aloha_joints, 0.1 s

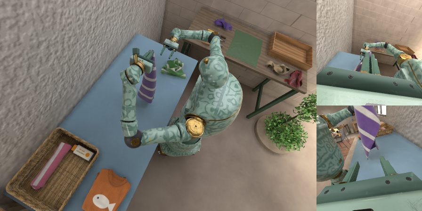R joints 83 78 -81 98 -42 81 -115, 450 -270 253, 0 96 -27, 100 0 -1, 60. L joints 104 42 -56 102 -61 60 -42, 453 32 543, -1 -98 -17, -100 0 1, 3. Torso joints 275. Base. Camera 230 575 1148, 9 -43 -90, -90 -43 12
[1.819, 0.736, -0.969, 1.778, -1.059, 1.051, -0.740, 0.03, 1.447, 1.366, -1.422, 1.716, -0.726, 1.420, -2.009, 0.55, 0.275, 0.000, 0.000, 0.000]

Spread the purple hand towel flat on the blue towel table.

[1.819, 0.735, -0.969, 1.778, -1.058, 1.050, -0.739, 0.00, 1.447, 1.366, -1.422, 1.716, -0.726, 1.419, -2.010, 0.55, 0.275, 0.000, 0.000, 0.000]
